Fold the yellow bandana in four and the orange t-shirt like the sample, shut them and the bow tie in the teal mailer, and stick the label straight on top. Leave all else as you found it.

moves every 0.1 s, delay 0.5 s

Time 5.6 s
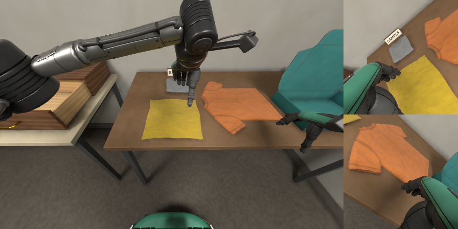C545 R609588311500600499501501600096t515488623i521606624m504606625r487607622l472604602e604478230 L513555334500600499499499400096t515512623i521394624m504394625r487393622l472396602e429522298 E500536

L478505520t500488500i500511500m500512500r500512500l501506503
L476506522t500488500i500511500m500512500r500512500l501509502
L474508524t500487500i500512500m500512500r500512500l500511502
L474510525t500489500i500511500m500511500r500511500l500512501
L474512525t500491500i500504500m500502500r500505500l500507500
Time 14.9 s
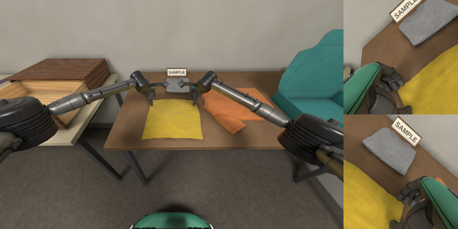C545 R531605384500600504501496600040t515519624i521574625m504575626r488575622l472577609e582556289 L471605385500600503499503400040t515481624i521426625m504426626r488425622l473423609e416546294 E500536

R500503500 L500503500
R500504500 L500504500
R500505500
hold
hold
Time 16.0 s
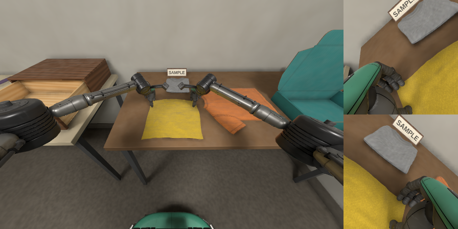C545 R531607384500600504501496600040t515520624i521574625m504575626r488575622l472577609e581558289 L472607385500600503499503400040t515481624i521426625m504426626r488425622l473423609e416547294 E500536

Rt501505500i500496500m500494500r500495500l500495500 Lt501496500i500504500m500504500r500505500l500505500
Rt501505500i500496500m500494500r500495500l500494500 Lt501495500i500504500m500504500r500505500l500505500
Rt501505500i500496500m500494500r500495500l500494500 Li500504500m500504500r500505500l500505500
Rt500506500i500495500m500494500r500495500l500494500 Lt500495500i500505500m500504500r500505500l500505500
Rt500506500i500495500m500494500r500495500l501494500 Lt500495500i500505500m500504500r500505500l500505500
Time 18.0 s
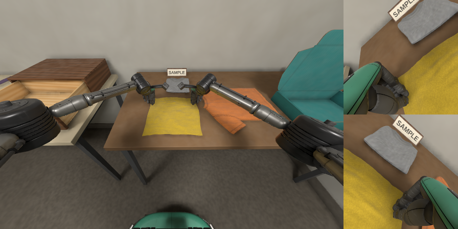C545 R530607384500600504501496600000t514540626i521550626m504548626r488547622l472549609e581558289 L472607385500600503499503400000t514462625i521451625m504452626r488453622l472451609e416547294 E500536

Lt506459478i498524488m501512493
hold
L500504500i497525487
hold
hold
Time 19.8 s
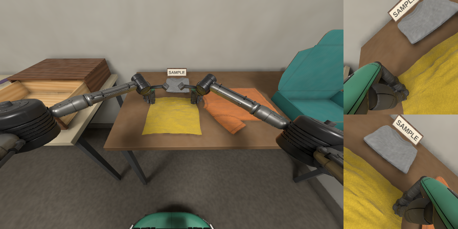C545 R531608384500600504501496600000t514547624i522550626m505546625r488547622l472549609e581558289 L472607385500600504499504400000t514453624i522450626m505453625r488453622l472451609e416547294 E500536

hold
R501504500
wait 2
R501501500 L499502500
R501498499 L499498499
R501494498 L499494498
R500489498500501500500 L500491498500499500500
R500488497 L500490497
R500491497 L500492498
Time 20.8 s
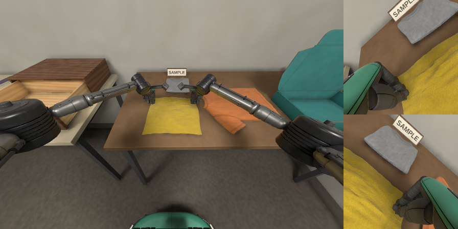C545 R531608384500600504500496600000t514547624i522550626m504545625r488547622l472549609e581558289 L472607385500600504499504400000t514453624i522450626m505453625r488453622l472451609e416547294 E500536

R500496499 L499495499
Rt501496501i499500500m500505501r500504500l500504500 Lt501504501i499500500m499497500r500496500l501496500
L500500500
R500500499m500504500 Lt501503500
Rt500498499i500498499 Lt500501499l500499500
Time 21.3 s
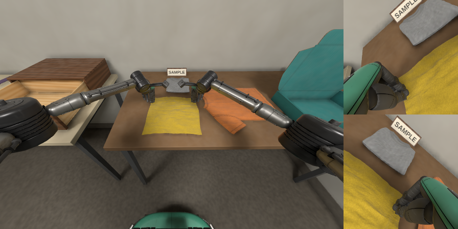C545 R531604383500600504501496600000t514548624i522550626m504546625r488547622l472549609e582557288 L471604384500600503500503400000t514453624i522450626m505453626r488453622l472451609e415546293 E500536

Rt500499499 Lt500498499i500502499
Rt500501499i500497499 Lt500497499i500503499
R500500500t500503499i500497499 Li500502499m500500499
Lm500501499
Lt501497499
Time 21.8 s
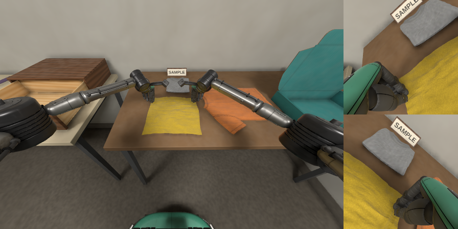C545 R531603383500600504501496600000t514544625i521553626m504549625r488550622l472552609e582556288 L471603384500600503500503400000t514458625i521448626m504450626r488449622l473447609e415546293 E500536

Lt501496499i500503499
hold
hold
hold
Rt500502499 Lt501497499
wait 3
Rt500502499
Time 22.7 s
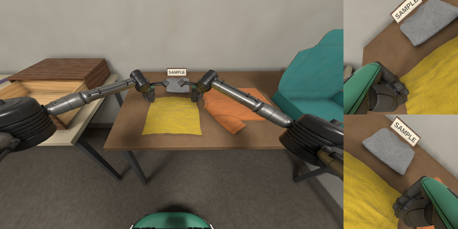C545 R531603383500600504501496600000t514544624i522552626m504550625r488551622l472553609e582556288 L471603384500600503500503400000t514457624i522448626m504450625r488449622l473447609e415546293 E500536

Ri500498499 Li499502499
Rm500499500
Rt500502499
hold
Li500503499
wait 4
R500500501t500500499i500501500m500503500r500502500l500502500 L500500500t500499499i500501500m500499500r500498500l499498500
R500500502499500500500t500489501i501510502m499513502r499512501l499509501 L501500501499500500500t500510500i501490501m500489501r499488501l498489501
R500500502t499475502i501523502m499523502r499524501l499521501 L502500503t500524501i501477502m499477501r499476501l499478501
R500500503498500501500t500471501i501526500m500525501r500525500l500524500 L502500504499500500500t500528500i500476500m500474501r500475500l500476500
R500500504i499519499m501515499r501515499l500516500 L502501504499501500500i498483499m501482500r501485499l501486500
R500500504499499500500i498509498m501510499r501509499l501510499 L503501504498501500500i498491498m501491499r501492499l501491499
R500501503499499500500r500504499l501505499 L502501504t501503500i499496499
R500500503499500500500t501500500 L502500503499500499500
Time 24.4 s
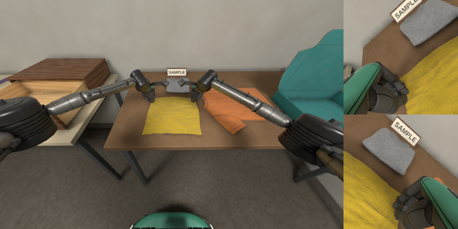C545 R531603383500600503501497600003t514539623i523557627m503556626r487557623l472558610e582556289 L472603384500600503500503400002t514461624i523444626m504444626r487443622l471441610e415546294 E500536

R500500503499500500500 L502500503m500499500
R499500502499500500500i499499500 L501500502499500500500
R500500501 L501500501
hold
hold
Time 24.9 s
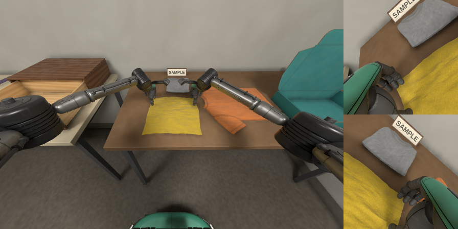C545 R531604385499600500501500600051t514513624i522580626m504579626r487580622l472581610e580556290 L473604386500600500499500400049t515486624i521421626m504421625r488421622l472419610e419546295 E500536

hold
hold
hold
R500500500
hold
hold
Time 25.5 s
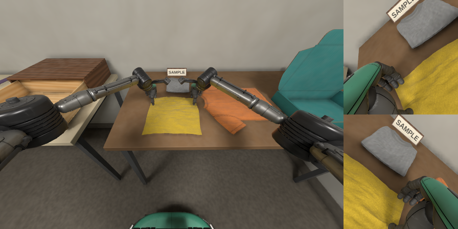C545 R531604386499600499501501600050t515514624i521579626m504579626r487580621l473582609e578555290 L473604387500600499499499400050t515486624i521421626m504421625r488421622l472419610e420546295 E500536

hold
R500501500 L500501500
R500503500 L500503500
R500504499 L500504500
R500504499 L500504500
R500504500 L500503499
R500504500 L500504499
R500504500 L500504500
R500504500 L500504500
R500504500 L501503500
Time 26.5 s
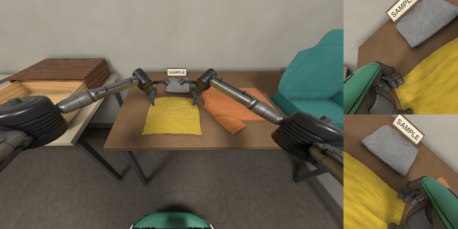C545 R531605386499600499501501600050t515514624i521579626m504579626r487580621l473582609e578556290 L473605387500600499499499400050t515486624i521421626m504421625r488421622l472419610e421547295 E500536

R500504499 L500504499
R500505499
R500505500 L500504500
L500505500
R500505500i501501500
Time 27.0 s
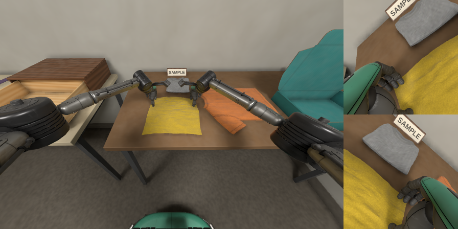C545 R531607386499600499501501600050t515514624i521579626m504579625r487580621l473582609e578557290 L473607387500600499499499400050t515486624i521421625m504421625r488421622l472419610e421547295 E500536

Rm501500500
R500506500
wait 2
Rt500506500i500495500m500495500r500494500l500495500 Lt500494500i500506500m500505500r500506500l500504500
R500505500t500511500i500489500m500489500r500489500l500489500 Lt500489500i500511500m500511500r500512500l500509500
Rt500512500i500488500m500489500r500488500l500489500 Lt500488500i500512500m500512500r500512500l500510500
Rt500511500i500493500m500494500r500495500l500496500 Lt501493499i500504500m500501500r500504500l500505500
Rt501513497i500493498m500498499r500496500l500496500 Lt502479494i500511497m500505498r500503500l501505500
Rt503527491i499486496m500493498r500495500l500495500 Lt504466487i499518494m500509497r500503500l501505500
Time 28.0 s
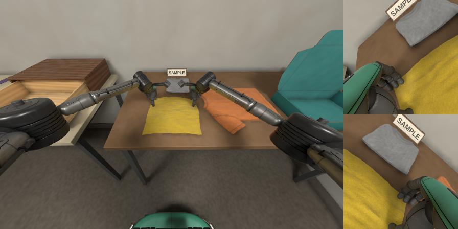C545 R531608387499600500501500600050t515514624i521579625m504579625r487580621l473582609e578557291 L473607387500600500499500400050t515486624i521421625m504421625r488421622l472419610e421548296 E500536

Rt504535485i499480494m500490497 Lt504466486i499520494m500511497
Rt503526488m500491498r500496500l500496500 Lt502479490m500508498r500504500l500504499
R501503499t501513495i500489497m500494499r500496500l500496500 Lt501490496i500509498m500504500r500504500l500504500
R501504499t500505499i500492498m500497500r500495500l500495500 L499503500t500496499i500507499m500502500r500504500l500504500
Rt500498502i500495500m500499501 L499504500t499501501i500504500m500501501r500504500l500504500
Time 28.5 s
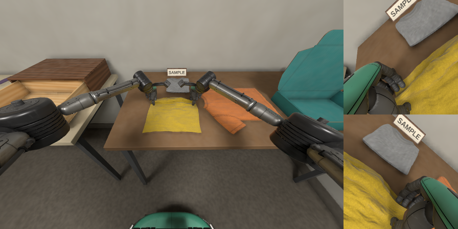C545 R530608386499600500501500600027t515527624i521568625m505568625r487569621l472571609e578557291 L474607387500600500499500400026t516472623i521431625m504430625r488432622l472429610e421548296 E500536

R500505500t499495503i500496500r500496500l500496500 L500505500t499504502i500502500r500504500l500504500
R500506500t499493504i500498500m500499501r500497500l500497500 Lt499506503i500501501m500500501
Rt499493503i500499500r500497500l500497500 Lt499507503i500499501l500502500
Rt499494503i500501501 Lt499507502
Rt499494502r500498500l500498500 Lt499512503i501493502m500495502r500493500l500493500
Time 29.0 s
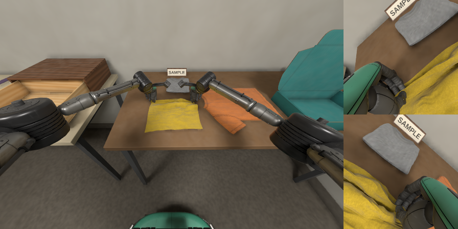C545 R531608386499600500501500600000t517548618i521559623m504560623r487561622l472563609e578557290 L473608387500600500499500400000t517454618i521441623m504439623r488438622l473436609e421548296 E500536

Rt499494502i500502501m500501501 Lt499511502i501490502m500493502r500492500
R500501501500500500500 L500501501500500500500i501489502m500492502l500493500
Ri500501501r500499500 Lt500507502i500490502m500493502
Rt500497501 Lt500505501i500492501m500494501
Lt500502501i500495501m500496501
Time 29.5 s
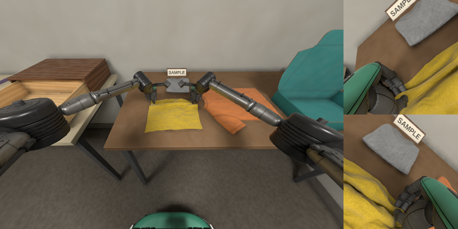C545 R531608387499600500501500600002t516540622i521557624m504558624r487556622l472558609e578557291 L474608387500600500499500400005t516462622i520442624m504440624r488442622l473440609e421548296 E500536

Rm500499500l500499500 Lt500502500
Li500499501m500499501
Rt501507498i500496498m500497499 Lt500494500i500506500m500505500r500506500l500505500
R500503500t502520493i500489496m500494498r500499500 Lt500494500i500507500
Rt504531484i499483492m500491496 L500504500i500509499m500506499r500506499l500506500
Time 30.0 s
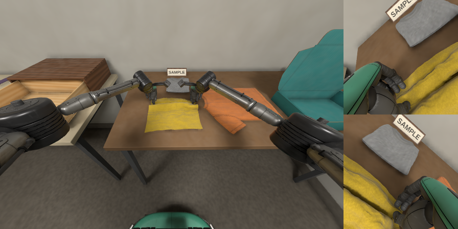C545 R530607386499600500501500600007t515536623i521558625m504559625r487555622l472557609e578557290 L474607387501600500499500400025t515472624i521432626m504433625r488434622l472432609e421548295 E500536

R500503500t504528485i499484493m500492497 Lt500495500i500508500m500506500r500506499l500506500
Rt504528485i499483493m500492497r500499500l501499500 Lt500495500i500507500m500505500r500506500l500506500
Rt504527485l501498500 Li500507500m500505500l500506500
Rt504526485i497482492m501493497r500498500l500497500 Lt500495500i500508499m500506500r500505500l500506500
R500504500t503525486m501492497r500497500l500497500 Lt500495500i500508499m500505500r500506500l500506500
R500504500i493483493 Lt500495500i500507499m500505500l500506500
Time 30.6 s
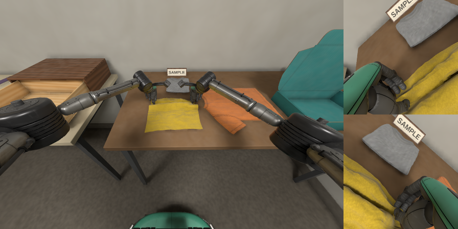C545 R530608386499600500501500600000t516543622i521555624m504555624r487554622l472556609e578557290 L474607388501600501499501400017t515468625i521436626m504436625r488440622l472437609e421548295 E500536

Lt500493500i500506499m500505500r500505500l501505500
Rt503526485l500499500 Lt500495499i500506498m500506499
R500504500t502527484m500492496r500499500l500499500 Lt500497499i499503499m500506499
Rm500492496 Lt500495498i499505499m500503499
Rr500499500l500499500 Lt501480493i498512496m500505497
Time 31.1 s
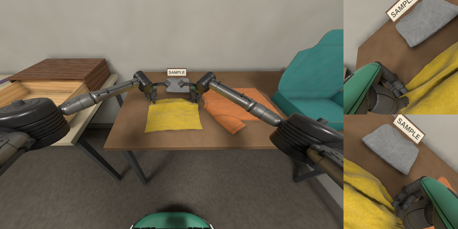C545 R530608387499600501501499600000t517547620i526554624m504553623r487552622l472553609e578557290 L474607388501600501499501400001t515462625i521447626m504444626r488448622l472446610e421548296 E500536

L499503499t503466484i498520491m501508495
Lt505457476i497524488m501511493
Rt502528484 L499504500m501511494
Rm501492497
R500503500 Lt505460477
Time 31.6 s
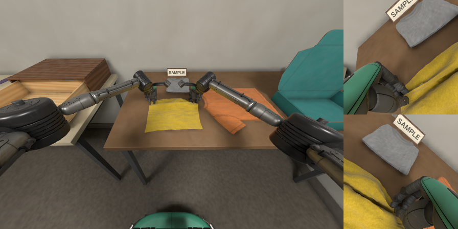C545 R530608387499600501501499600000t518546621i528552624m504552624r487550622l472551609e578557290 L474607388501600500499500400000t515462626i521447626m504449626r488453622l473451610e421548296 E500536

Ri491484492r500499500l500499500
R500504500i491483492m501491496
Rt502528483
Ri493481492
Ri495480491
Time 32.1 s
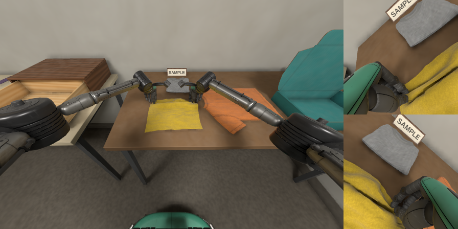C545 R531608387499600501501499600000t518547621i528552625m504551624r487549622l472551609e578557290 L474607388501600500499500400000t516459625i522448626m503452624r488453622l473451610e421548296 E500536

Ri496480490r500499500
Rl500499500
Ri497479490
Rt505528484
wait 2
Rt505528483i498478489
R502504501 L500503500
R502501500 L500500500
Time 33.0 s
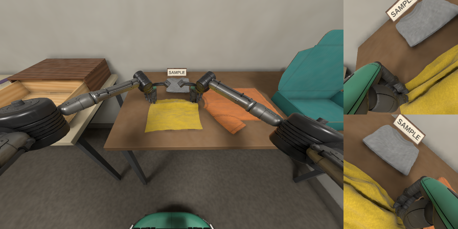C545 R530607387499600501501499600000t515547621i521554626m504552625r487547622l472549609e578557291 L474607388501600501499501400000t516459625i522448626m503452624r488453622l473451610e421548296 E500536

R501498500t505528483 L500497500
R501494500499500499500 L500493500499500501500
R501490499 L499489499
R501486498501500499500 L499487498501500500500
R501486497502500500500 L498487497502499500500
R500486497502500500500 L499487497502499500500
R501487496503500500500 L499487496503500500500
R501488496503500500500 L500488495503500500500
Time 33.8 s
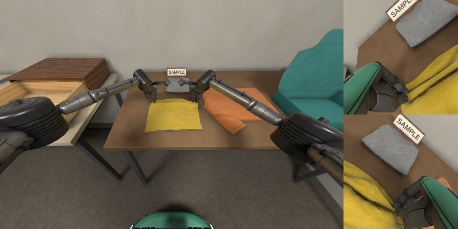C545 R530606386500600499501501600000t515548621i522554626m505552625r487547622l472549609e578557290 L474605387500600499499499400000t516458625i522447626m503452624r488453622l473451610e421547295 E500536

R500489496503500500500 L499489495503500501500
R500490497 L499491496502500500500
R501493497502500500500 L500493497
L500497498501500500500
R500499499 L500499499
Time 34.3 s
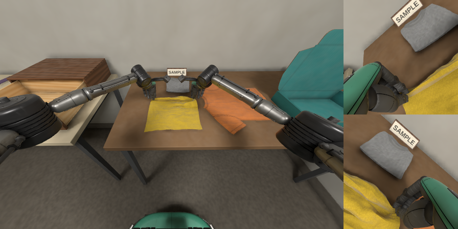C545 R531599385500600503501497600000t515548621i522554626m505552625r487547622l472549609e581555289 L473599386500600503499503400000t516458625i522447626m503452624r488453622l473451610e418545294 E500536

hold
hold
hold
R500497500 L500497499
R500494500 L500494499
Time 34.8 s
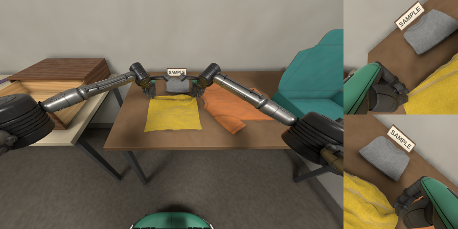C545 R531596384500600507501493600000t515547621i522554626m505552625r487547622l472549609e583555288 L473595384500600507499507400000t516458625i522447626m503452624r488453622l473451610e415544294 E500536

R500491499 L499492498
R499491499501500500500 L499492498501500500500
R499490499 L499491497
R499490499501500499500 L499490497501500500500
R499489499501500499500 L499490496501500500500e495493499
R499490498501500500500 L499491495
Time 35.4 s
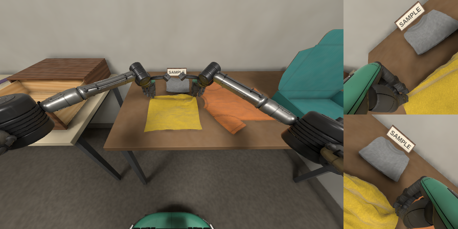C545 R531595384500600506501494600000t515547621i522554626m505552625r487547622l472549609e583554289 L473595384500600507499507400000t516458625i522447626m503452624r488453622l473451610e414544293 E500536

R500490498501500500500 L500491495501500500500
R500491498502500500500 L500491494501500500500
R500491498 L500491493502500500500
R500492496 L499493492
R500493493501500500500e507496498 L500494491
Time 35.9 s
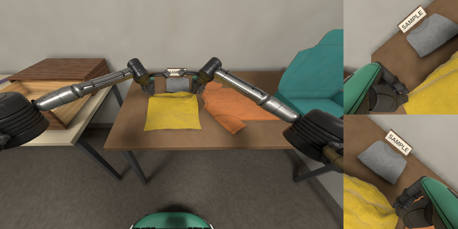C545 R530590383501600508501492600000t515547621i522554626m505552625r487547622l472549609e584553289 L473590383500600508500508400000t516458625i522447626m503452624r488453622l473451610e412542293 E500536

R500494490502500500500 L500494490501500500500
R500495486502500500500 L500494487502500500500
R500495484502500500500 L500495485502500500500
R500497484 L500497485502500500500
R500498484502500500500 L500498485
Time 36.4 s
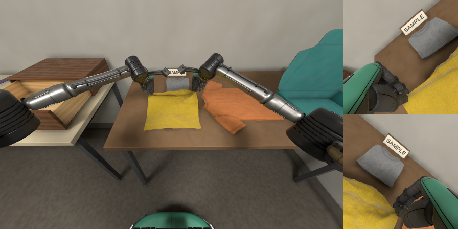C545 R530585382500599510501490599000t515547621i522554626m505552625r487547622l472549609e585552289 L473586380500599510499510401000t516458625i522447626m503452624r488453622l473451610e409540292 E500536

R500499484 L500499485501500500500
R500500484502500500500 L500500485501501500500
R500500485 L500500485502500500500
R500500485501500500500 L500500485502500500500e492498494
R500500485501500500500 L500500485
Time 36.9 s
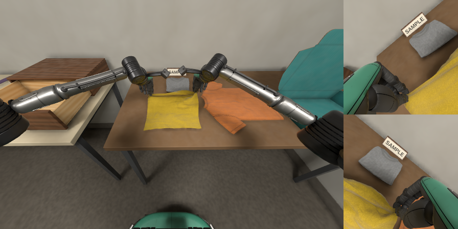C545 R530583376500599513501487599000t515547621i522554626m505552625r487547622l472549609e590552286 L473583373500599513499513401000t516458625i522447626m503452624r488453622l473451610e405540289 E500536

R500501485502500500500 L500500485501500500500
R500503485 L500503485501500500500
R500503485502500500500 L500504485502500500500
R500505486 L500505486
R500506486501500500500 L500505486502500500500
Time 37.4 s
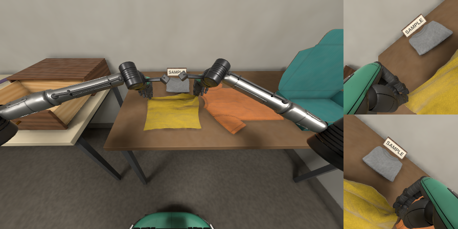C545 R530583368500599516501484599000t515547621i522554626m505552625r487547622l472549609e595553282 L473584366500599516499516401000t516458625i522447626m503452624r488453622l473451610e400541286 E500536

R500506487502500500500 L500506487
R500507487 L500507487501500500500
R500507488e506500495 L500507488501500500500
R500508489501500499500 L500507489502500500500
R500508490502500500500 L500508490
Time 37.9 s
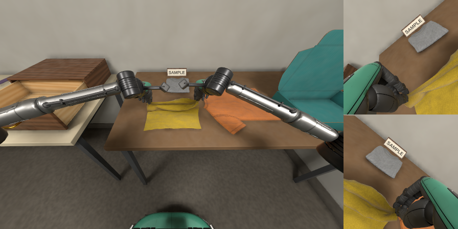C545 R530584361500598519501481598000t515547621i522554626m505552625r487547622l472549609e599555278 L472585359500598519499519402000t516458625i522447626m503452624r488453622l473451610e397542283 E500536

R500508490502500500500 L500508491501500500500e497500497
R500508490 L500508491501500500500
R501508492501500500500 L500507492
R500508493501500500500 L500508492501500500500
R500508494 L500508494
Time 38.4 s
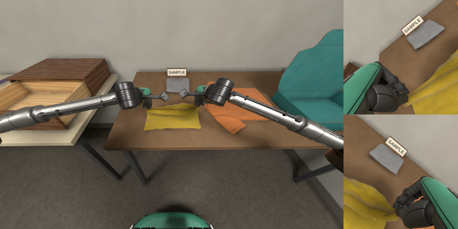C545 R529588355500598522501478598000t515547621i522554626m505552625r487547622l472549609e602556275 L472588353500598522499522402000t516458625i522447626m503452624r488453622l473451610e394544281 E500536

R500508494 L500508494501500500500
R500508495501500500500 L500507495
R500507495 L500507495
R501506496 L500506496501500500500
R501505497 L500506496
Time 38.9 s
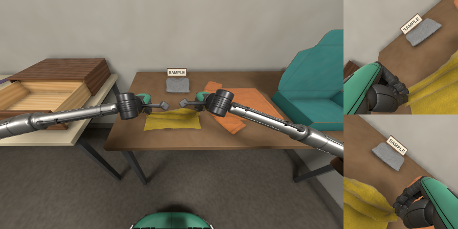C545 R529592350500597524501476597000t515547621i522554626m505552625r487547622l472549609e604558272 L472592349501597524499524403000t516458625i522447626m503452624r488453622l473451610e393545279 E500536

R500505497501500500500 L500505497
hold
R500501499
hold
hold
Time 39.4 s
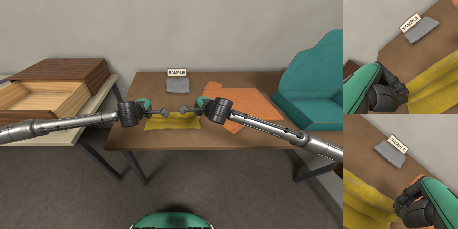C545 R529596348500597525501475597000t515547621i522554626m505552625r487547622l472549609e605559270 L472596346501597525499525403000t516458625i522447626m503452624r488453622l473451610e392547278 E500536

hold
R500497501 L500497501501500500500
R500495502501500500500 L500495502502500500500
R500493504502500500500 L500493504502500501500
R499493504503500500500 L499493504502500501500
R499492505503500500500 L500492505503500500500
R499492505503500500500 L500492506503500500500
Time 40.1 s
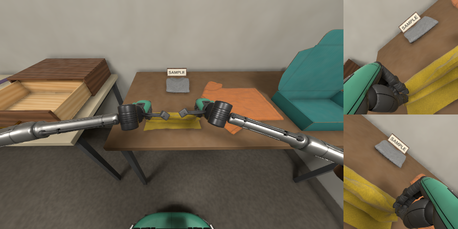C545 R529597347500597526501474597000t515547621i522554626m505552625r487547622l472549609e605560269 L472598345501597525499525403000t516458625i522447626m503452624r488453622l473451610e392548278 E500536

R500492507503500500500 L500491507503500500500
R500493508503500500500 L499492507503500500500
R500493509504500500500 L500493508503500500500
R500493509504500500500 L500494509504500500500
R500494510504500500500 L500494511504500500500
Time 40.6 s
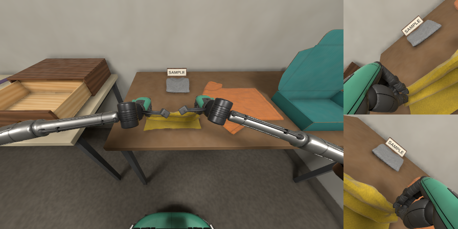C545 R529594349500596529501471596000t515547621i522554626m505552625r487547622l472549609e604560270 L472594348500596529499529404000t516458625i522447626m503452624r488453622l473451610e392547278 E500536

R500494512504500500500e498497504 L500494512504500500500e502496503
R500495513504500500500 L500494513504500500500
R500495514504500500500 L500495514504500500500
R500497514504500500500 L499496514504500500500
R501497514504500500500 L500497514504500500500
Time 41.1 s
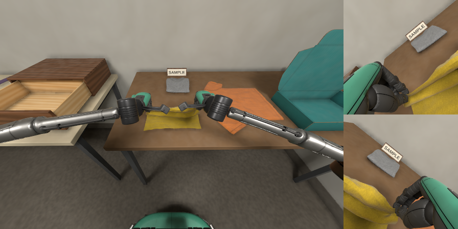C545 R529590354500594535501465594000t515547621i522554626m505552625r487547622l472549609e604559271 L472591352500594535499535406000t516458625i522447626m503452624r488453622l473451610e393546279 E500536

R500498513504500500500 L500498513504500500500
R500500512505500500500 L500500512505500500500
R500504511505500500500 L500503511505500500500
R501508509506500500500 L500507510505500500500
R501509504506500500500 L499509505505500500500
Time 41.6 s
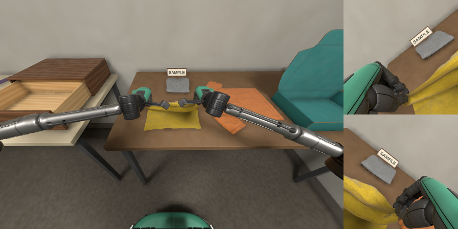C545 R529588361500591541501459591000t515547621i522553626m505552625r487547622l472549609e602559273 L472588359500591541499541409000t516458625i522447626m503452624r488453622l473451610e394546280 E500536

R500509499505500500500 L500509500506500500500
R500507492504500500500 L500507493505500500500
R500506488504500500500 L500507488504500500500
R500506486504500500500 L500506486504500500500
R500506488503500500500e505501494 L500506487503500500500e496502496
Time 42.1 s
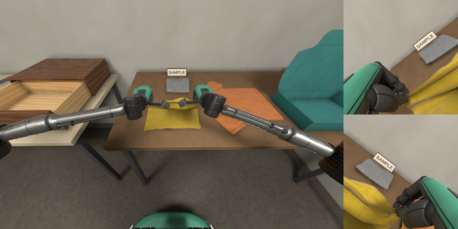C545 R529590367501588548500452588000t515547622i522553626m505552625r487547622l472549609e600561274 L473590366500588548499548412000t515458625i522447626m503452624r488453622l473451610e396548281 E500536

R500505489502500500500 L500505489502500500500
R500504491502500500500 L500504491502500500500
R500505492 L500505492
R500504492501500500500 L500504492501500500500
R500503493501500500500 L499503493501500500500
